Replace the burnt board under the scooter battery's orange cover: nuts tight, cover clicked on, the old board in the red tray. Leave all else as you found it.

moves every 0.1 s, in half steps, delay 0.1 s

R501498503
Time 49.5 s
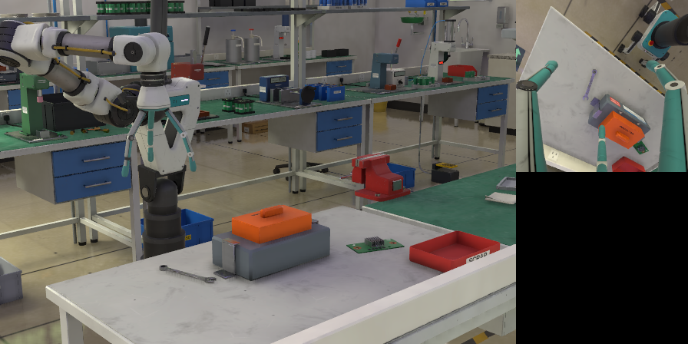C513 R432599695500600500569500572175t500404700i583548700m417548700e345522714

B503502500
B511508500
B522516500
B533524500
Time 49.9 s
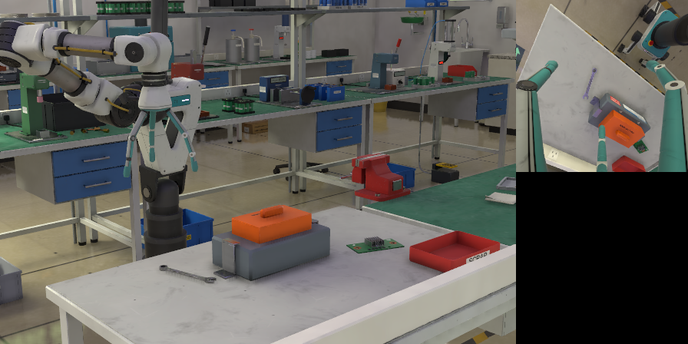C513 R436599694500600500569499572175t500404700i583548700m417548700e350522713

B542530500
B549535500
B553537500
B555538500
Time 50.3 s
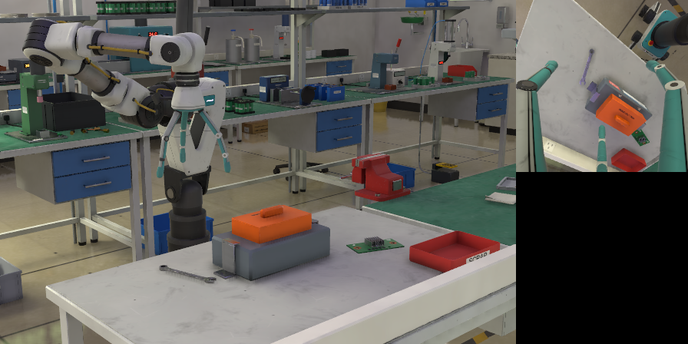C513 R457599692500600500569500572175t500404700i583548700m417548700e367521711

B554537500
B549534500
B542529501
B534523501
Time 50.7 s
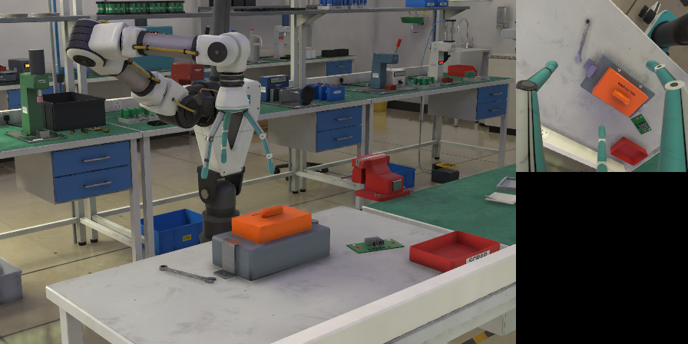C513 R485598688500600500569500572175t500404700i583548700m417548700e398522706

B524517500
B512509500
hold
hold
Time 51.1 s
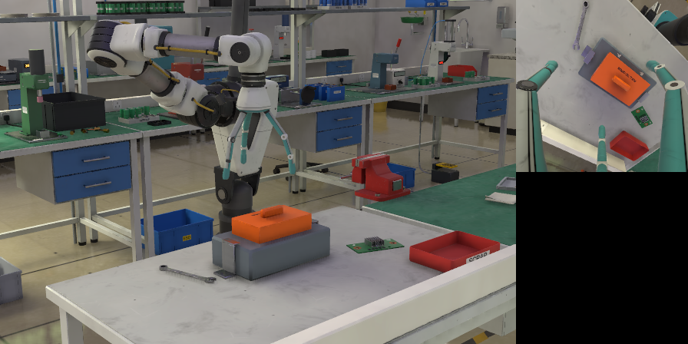C513 R493598686500600500569500572175t500404700i583548700m417548700e405523704

hold
hold
hold
hold
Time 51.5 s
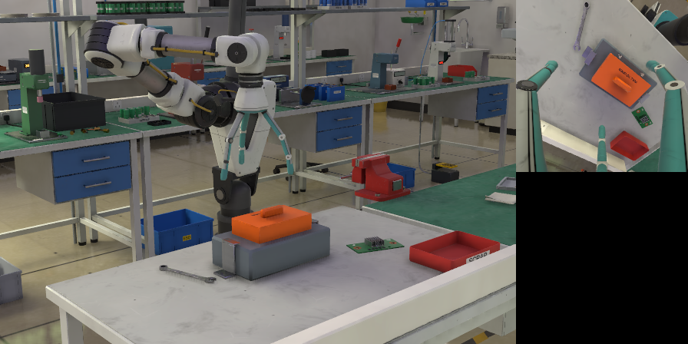C513 R492599686500600500569500572175t500404700i583548700m417548700e405523704

hold
hold
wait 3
R496498502
R493496500500502500500
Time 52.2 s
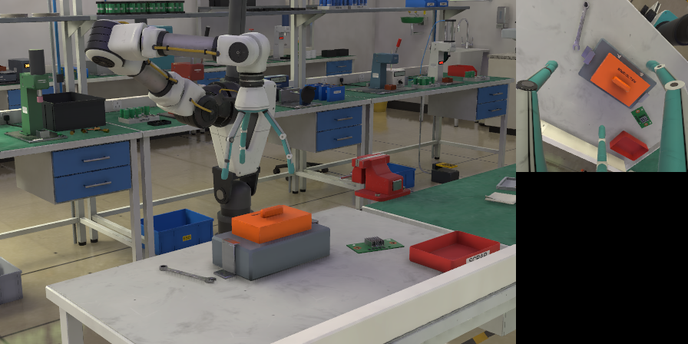C513 R492599686500600500569500572175t500404700i583548700m417548700e405522705

R487496499501504498500
R483496496499508497500
R477496495499510497500e471520508
R473496494499510497500e467520510
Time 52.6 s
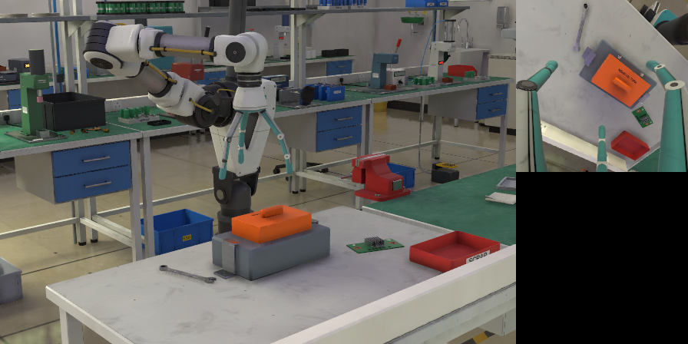C513 R490598685501600500571499571175t500404700i583548700m417548700e402524705

R469496492502512497500e464524512
R465498492503514495500e459532512
R463502491503516495500e456540510
R462504492503516495500e453544510
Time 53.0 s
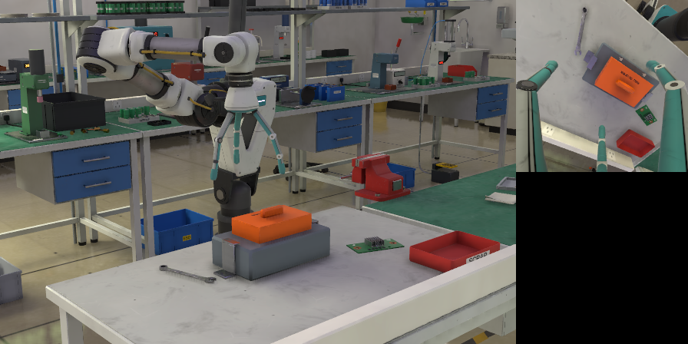C513 R486598684503600501575497566175t500404700i583548700m417548700e398527707

R463506495503516495500e454550509
R462508497504514493500e453554510
R465512499505514492500e455562507
R468514501507514493500e459566505
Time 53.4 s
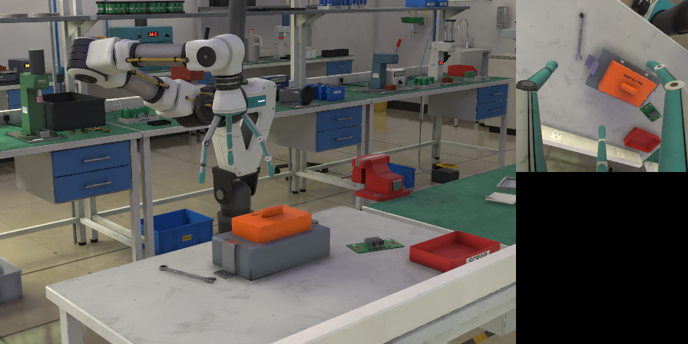C513 R480600683506600503580493560175t500404700i583548700m417548700e391533708

R475518503507514493500e464570501
R481522504509512494500e469574497
R487524509510510492500e475576494
R492524512510508492500e482576491
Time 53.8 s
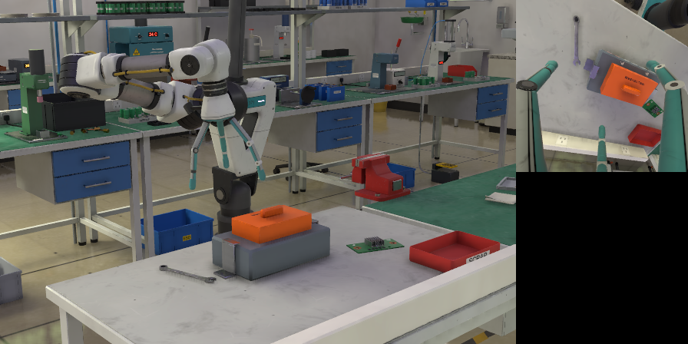C513 R476602682512599506584487553175t500404700i583548700m417548700e385543709

R501526513509506494500e491576485
R510524514509502494500e501572479
R518524516508500495500e506572475
R524522518508498495500e512566474
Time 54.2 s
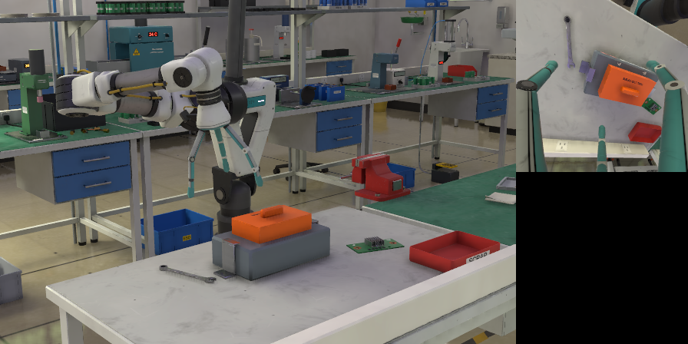C513 R476607684517598512585480549175t500404700i583548700m417548700e383558706

R529518518507496497500e518558471
R533514519506494499500e525548469
R536512518503492502500e532540466
R539508520501492503500
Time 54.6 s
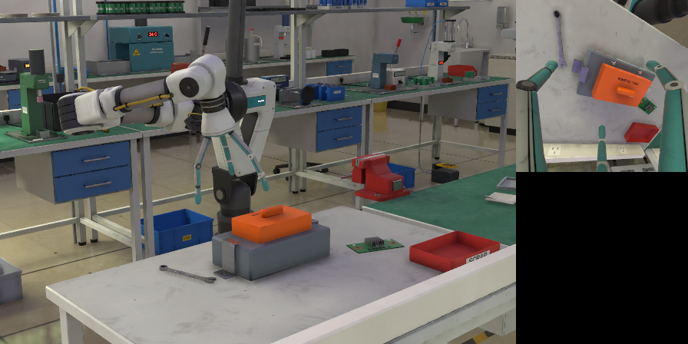C513 R480610687518597515584477549175t500404700i583548700m417548700e386566702

R540504519501492503500
R540500519498492503500e540522464
R539496518497490505500
R537494517494490506500e546510465
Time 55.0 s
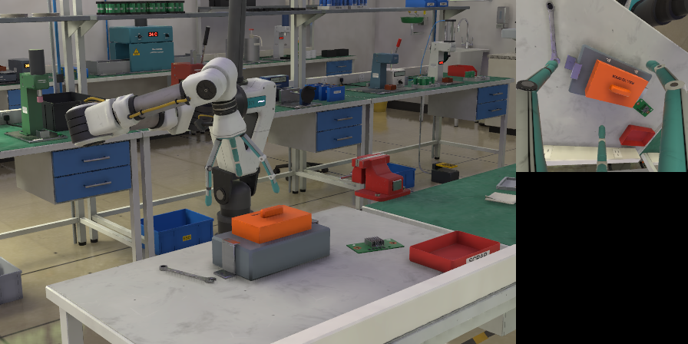C513 R486612690516597517582478553175t500404700i583548700m417548700e395572694

R534490514493490507500
R531488511490490508500
R528486508489492510500e542490472
R525486509489492510500e529464481
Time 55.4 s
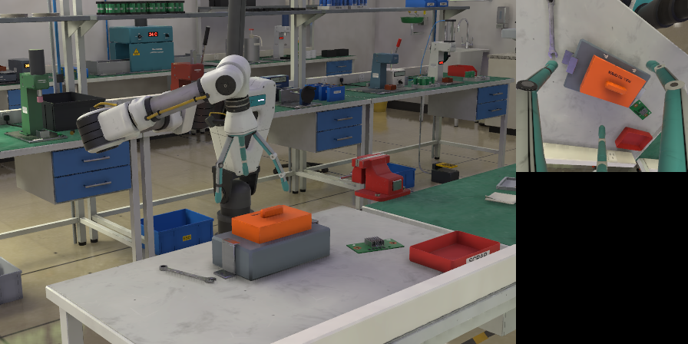C513 R491611691512598514580482558175t500404700i583548700m417548700e401573690

R522482507489494510500e523450486
R519480507487494509500e521452490
R516482505487496509500e521464490
R512484503490496508500e518474490
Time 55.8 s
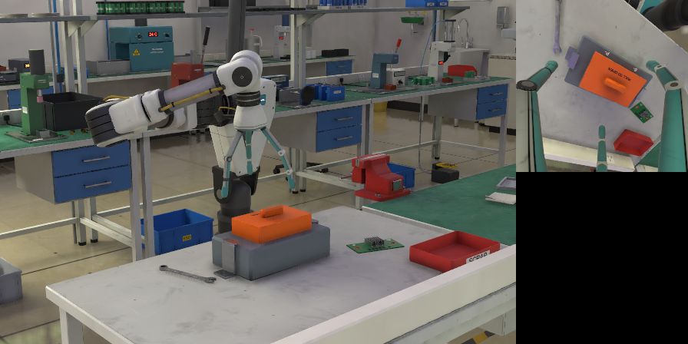C513 R494609691506600508578491562175t500404700i583548700m417548700e408567686

R511484502491498506500e514478493
R508484503491498506500
R506486502492498505500
R505490503492498505500
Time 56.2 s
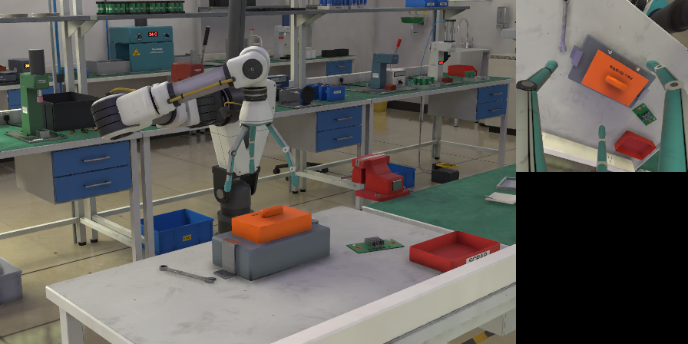C513 R496607691502600503577496563175t500404700i583548700m417548700e411564685

R503492502
hold
hold
hold
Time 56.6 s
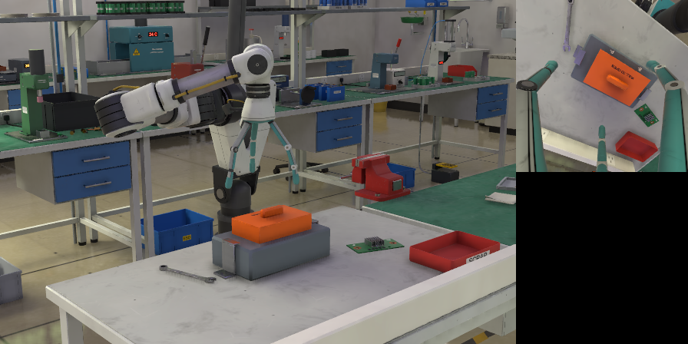C513 R496606691500600500577500564175t500404700i583548700m417548700e413563684

hold
hold
R500496504
R500494507
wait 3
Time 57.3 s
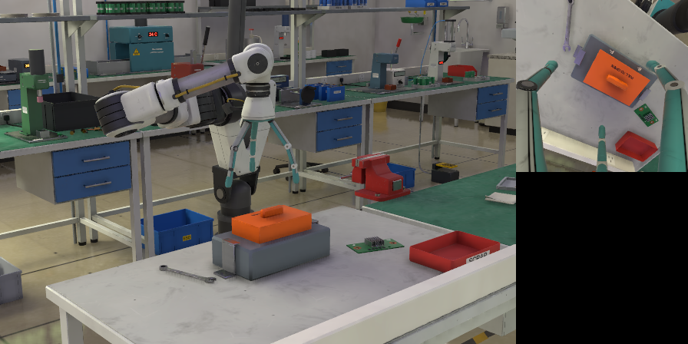C513 R496605691500600500577500564175t500404700i583548700m417548700e413562684

R501500506
R509510513t500506500i495497500m505497500
R516522522t500512500i490494500m510494500
R524538532t500512500i490494500m510494500
R530546538t500511500i491495500m509495500
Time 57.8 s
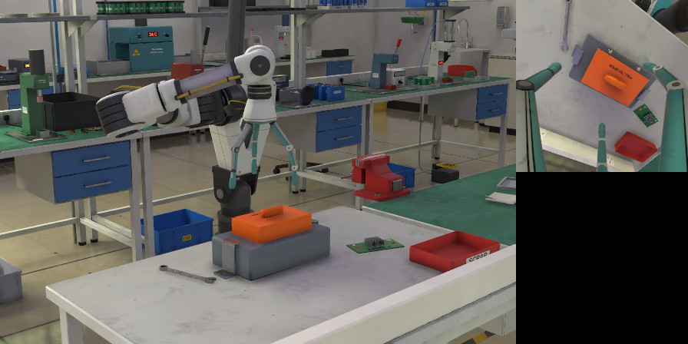C513 R498608693500600500577500564157t500415700i573542700m427542700e415563684

R528544537t500511500i490495500m510495500
R524536532t500511500i490495500m510495500e508494495
R515522521t500511500i491495500m509495500
Rt500511500i491494500m509494500
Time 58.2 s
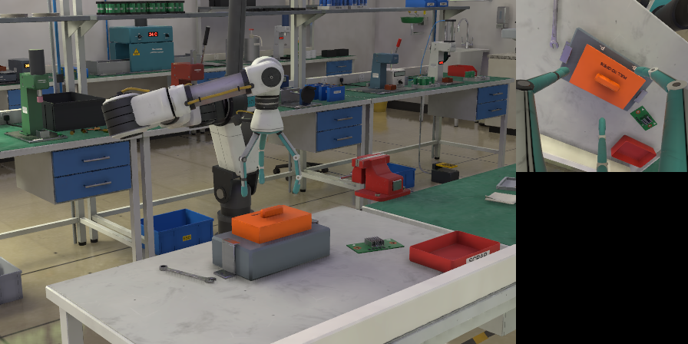C513 R502615698500600500577500564129t500430700i562536700m438536700e418562682

Rt500511500i491494500m509494500
R500498504t500511500i490494500m510494500
Rt500511500i490495500m510494500
Rt500511500i490494500m510494500
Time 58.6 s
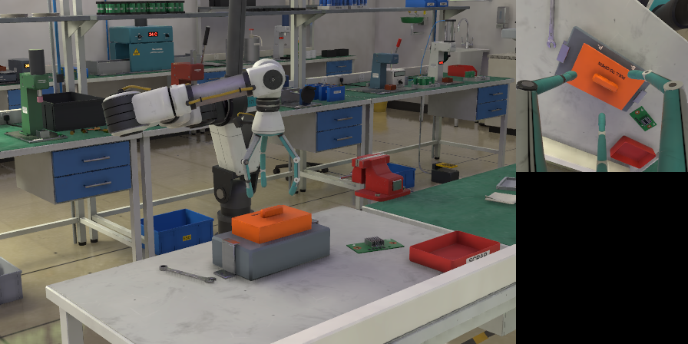C513 R502615698500600500577500564100t500444700i549529700m451528700e418562682

Rt500512500i490494500m510494500
Rt500512500i490494500m510494500
Rt500512500i490494500m510494500
Rt500510500i489494500m511494500
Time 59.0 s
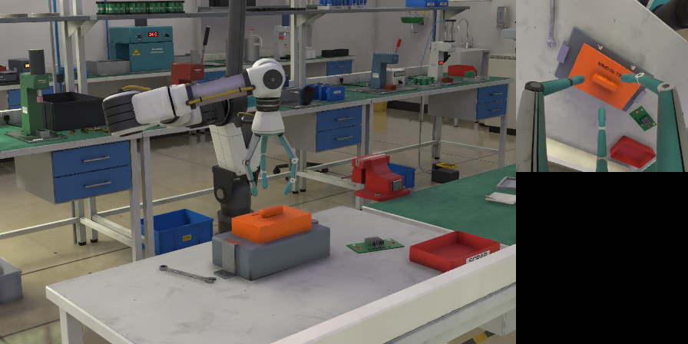C513 R502615698500600500577500564074t500458700i538522700m462522700e418562682

Rt500505500i495497500m505498500
Rt500503500i496497500m504498500
Rt500506499i494496499m506496499
R501514503t500501500i499500500m501499500
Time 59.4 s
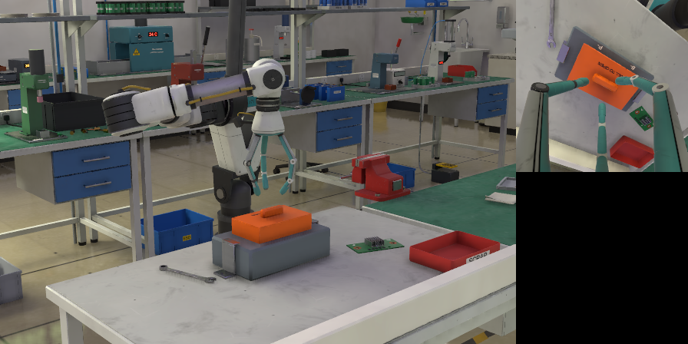C513 R502615698500600500577500564057t500466700i530517700m470518700e418562682

R500538504i500501500m501500500
R500560504m498501500
R498572503
R497566505
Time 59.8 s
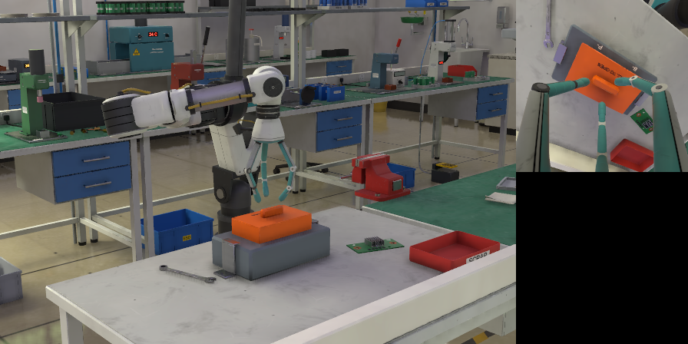C513 R502621698500600500577500564054t500467700i529517700m471517700e417564683

R498554503
R500536504
hold
hold
